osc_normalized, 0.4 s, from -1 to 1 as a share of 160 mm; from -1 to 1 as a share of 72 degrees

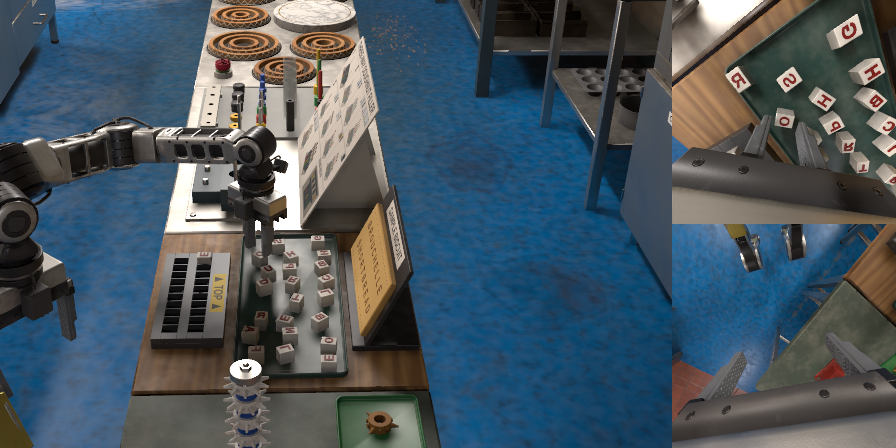R 404 -2 230, 0 0 -100, 0 100 0, 110. L 251 596 48, 0 0 -100, 100 -6 0, 35. Base. Camera 1329 -547 1020, -53 68 -51, 78 62 2

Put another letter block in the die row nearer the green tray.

[0.000, 0.000, 0.000, 0.000, 0.000, 0.000, -1.00, 0.004, 0.006, -0.111, 0.007, -0.002, 0.028, 1.00, 0.000, 0.000, 0.000]
